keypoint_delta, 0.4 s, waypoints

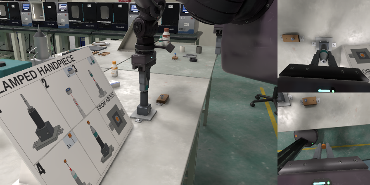R 321 178 976, 0 100 -1, 34 0 94, 14. L 22 280 830, 0 100 1, -39 1 -92, 26. Base. Camera 395, 0 34 94, 100 -1 0

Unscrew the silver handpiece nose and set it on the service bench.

R500500500505500513495500486 L500499500521499522476499476 B500500500
